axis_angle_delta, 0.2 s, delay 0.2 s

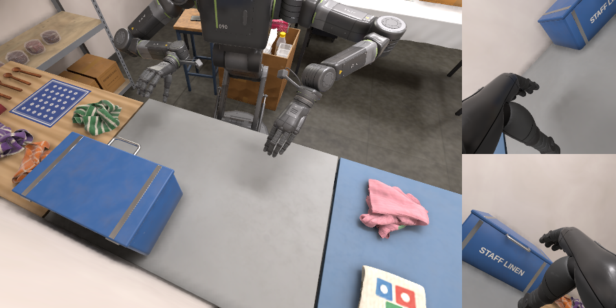R 445 -200 965, 76 -11 -64, 63 -9 77, 96, tips 15 -12 123, 21 106 124, 4 106 125, -13 106 122, -28 105 102. L 518 256 943, 19 -9 -98, -89 42 -21, 96, tips 15 12 123, 21 -104 125, 4 -106 126, -13 -107 121, -27 -101 104. Base. Camera 965 216 1514, -53 -14 -84, -24 97 0

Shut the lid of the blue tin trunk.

done
